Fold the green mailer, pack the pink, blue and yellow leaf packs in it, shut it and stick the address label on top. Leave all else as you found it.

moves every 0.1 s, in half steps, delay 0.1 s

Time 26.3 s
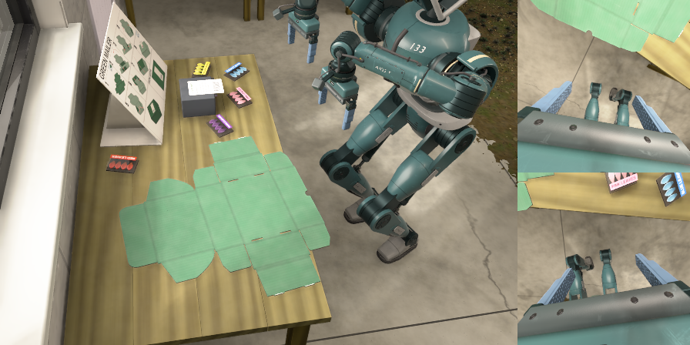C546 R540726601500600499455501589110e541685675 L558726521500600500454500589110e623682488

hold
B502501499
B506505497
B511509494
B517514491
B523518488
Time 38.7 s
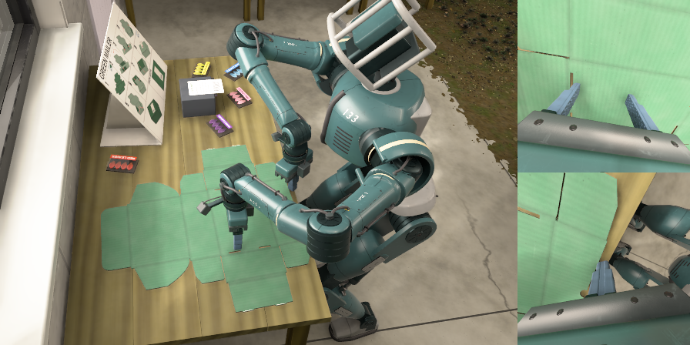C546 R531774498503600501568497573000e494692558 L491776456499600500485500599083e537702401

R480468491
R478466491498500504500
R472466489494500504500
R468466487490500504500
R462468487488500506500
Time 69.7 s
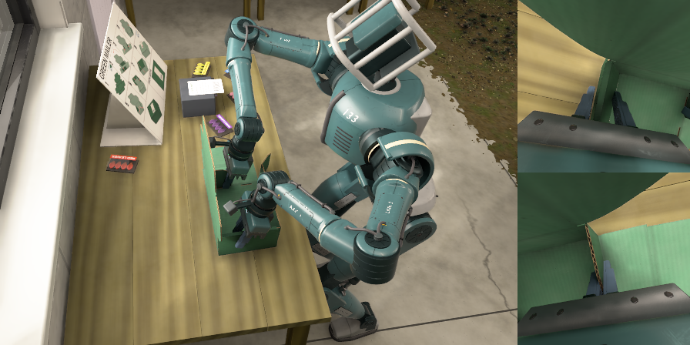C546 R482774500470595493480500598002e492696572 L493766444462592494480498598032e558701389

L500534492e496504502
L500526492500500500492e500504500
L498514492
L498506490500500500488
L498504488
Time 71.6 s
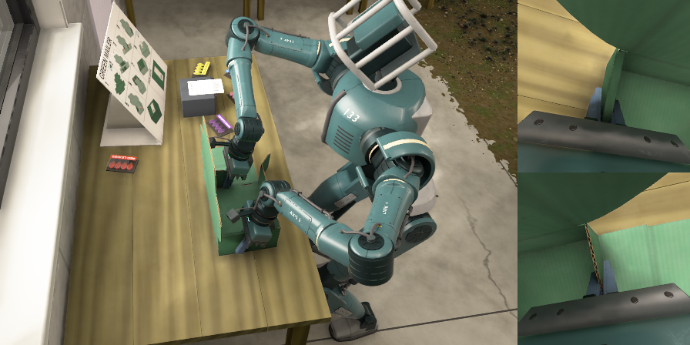C546 R482774499470595493480501598002e492696572 L493774443461592492480500598010e556703389

hold
hold
hold
R500530500502496496510 L482530497500500502506
R500526500502496496514 L470514497
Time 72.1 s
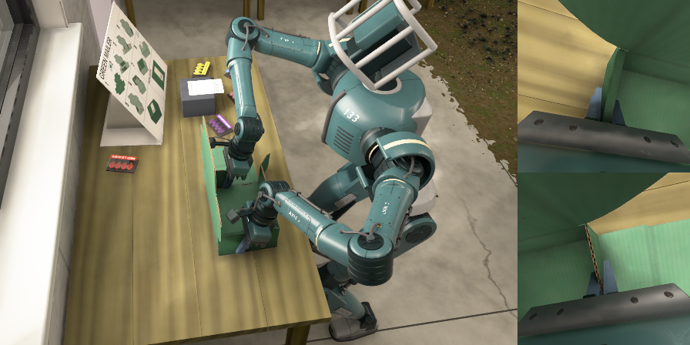C546 R482774499470595493480501598002e492696572 L493774443461592491480501598009e556704389

R504514502502496492500 L468510497500502504500
R512500502502498486500
R526476505501500476500
R534450511501500470495
R541436517499500470500
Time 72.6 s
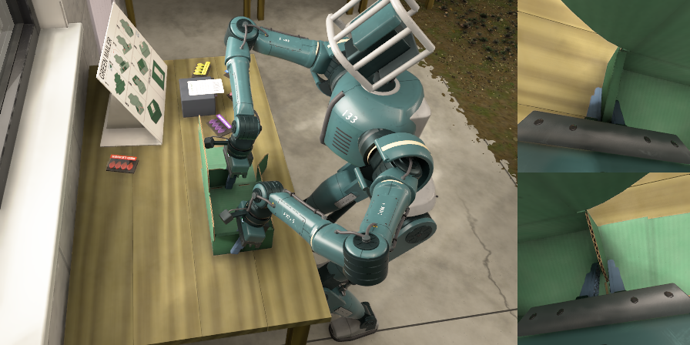C546 R485772500479598494479501598016e492696574 L490774442462592493482500598009e555703390

R547434519495500472488
R555432522491500478500
R565436526489500484500
R579458527492500492500e517476543
R587482527496500496500e515478534
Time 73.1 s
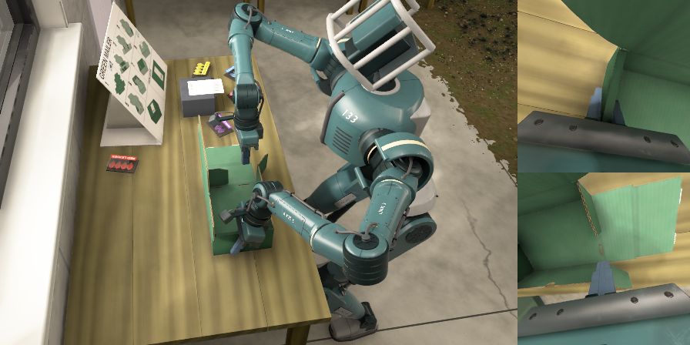C546 R499754506501599489480511597000e495691587 L490774442462592493482500598009e555703390

R581508523498500498500e509490518
R567528520e502500506
R538550511e494512496
R514564504e488524488 Le498498502
R502558500e488524488
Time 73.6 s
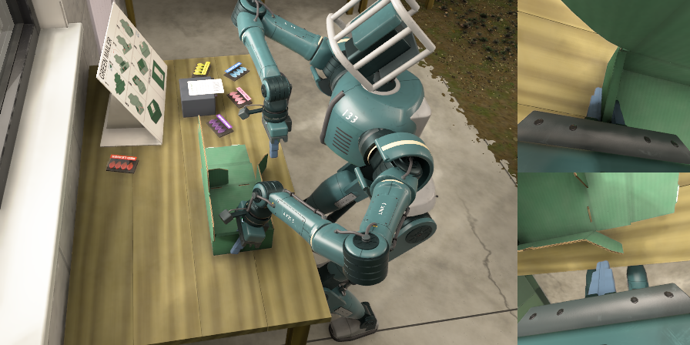C546 R517757512502599486480514597000e497689591 L490774442462592493482500598009e555703390

R500542500
R500524500
hold
hold
hold
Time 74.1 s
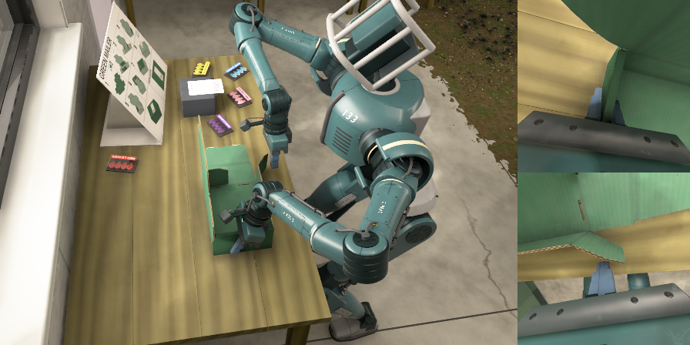C546 R518766512502599486480514597000e495693589 L490774442462592493482500598009e554702390

hold
hold
R498500500
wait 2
R500502500
hold
R498502502
R486500512
R473500525
R461502527
R453502524
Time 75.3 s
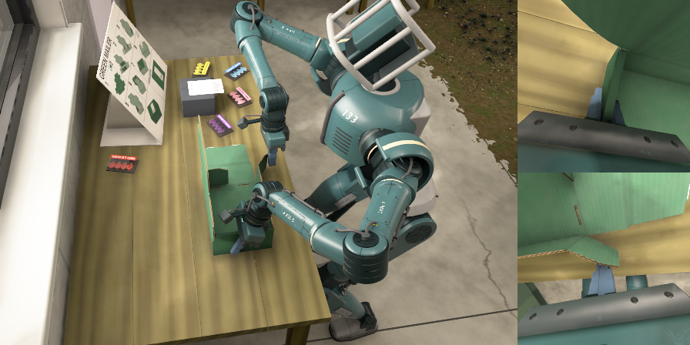C546 R515766515502599486480514597000e496694593 L490774442462592493482500598009e554702390

R446502514
R446502504
R450502492
R453502479
R459502467e489498468
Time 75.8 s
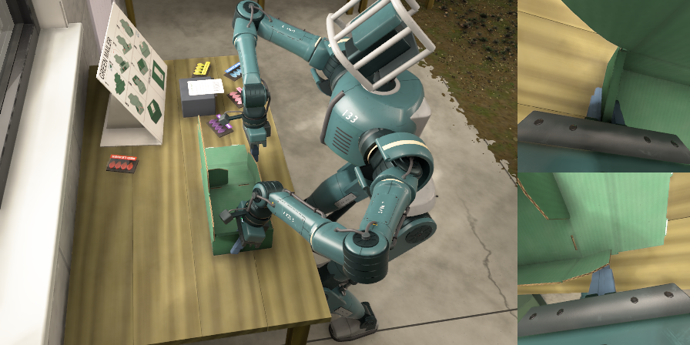C546 R502766518503599486480514597000e497697598 L490774442462592493482500598009e554702390

R467502459
R476500449
R488502444
R500500448
R507500454
